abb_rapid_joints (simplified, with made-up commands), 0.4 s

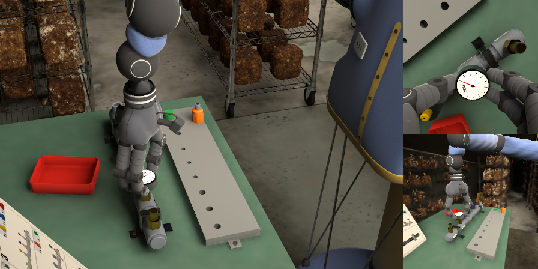R joints 111 9 -101 98 -79 20 127, 704 136 92, 0 1 -100, 61 79 1, 41, tips 0 -32 176, 15 32 178, -15 31 178. Torso joints 571. Camera 832 1075 862, -21 -79 -58, -97 25 1
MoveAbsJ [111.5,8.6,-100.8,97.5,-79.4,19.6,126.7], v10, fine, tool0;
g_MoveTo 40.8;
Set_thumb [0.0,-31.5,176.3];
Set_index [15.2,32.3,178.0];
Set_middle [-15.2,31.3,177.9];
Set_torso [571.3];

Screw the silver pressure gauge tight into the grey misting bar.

MoveAbsJ [111.2,8.5,-100.4,97.5,-79.8,19.4,166.4], v10, fine, tool0;
g_MoveTo 25.8;
Set_thumb [0.0,-19.2,172.8];
Set_index [15.2,21.4,175.5];
Set_middle [-15.2,21.4,175.6];
